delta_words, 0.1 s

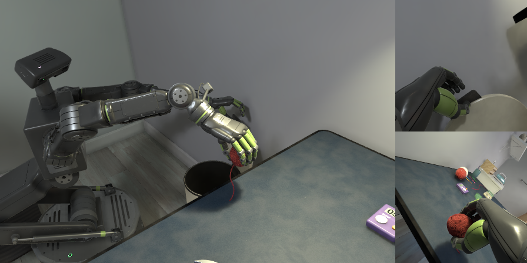R 72 526 707, 22 97 -9, 87 -24 -44, 45, tips 15 19 124, 21 80 126, 4 77 126, -12 72 122, -28 75 110. L 123 737 1284, 61 78 -12, -79 61 -7, 28, tips 16 -27 123, 21 -71 125, 4 -71 125, -12 -71 121, -27 -73 109. Camera 1422, -4 53 85, 100 8 0

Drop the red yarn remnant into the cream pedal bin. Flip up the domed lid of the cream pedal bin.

R right 3 down 2 away 1 tipaway 0 close 16t500512498i500496500m500494499r500500500l500500500 L down 21 away 3 tipaway 1 tipleft 1 open 35t493536499i500500500m500500500r500499500l500499500
